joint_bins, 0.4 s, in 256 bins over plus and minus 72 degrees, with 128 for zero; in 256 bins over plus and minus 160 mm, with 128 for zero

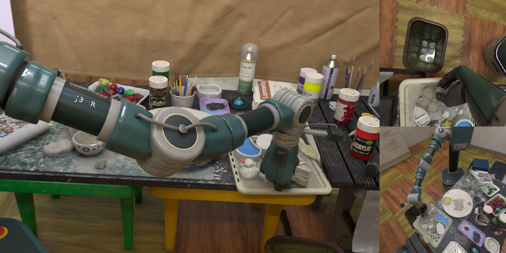R joints 56 36 -39 44 -128 84 -17, 678 -399 29, 66 15 -74, -72 -17 -67, 6, tips 15 34 125, 24 55 126, 6 55 126, -10 41 64, -21 39 58. Torso joints 328. Camera -65 -764 604, 63 61 -49, 72 -70 5

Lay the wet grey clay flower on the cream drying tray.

143 117 120 100 122 137 121 22 128 126 128 128 133 128 128 133 128 128 128 129 128 128 129 128
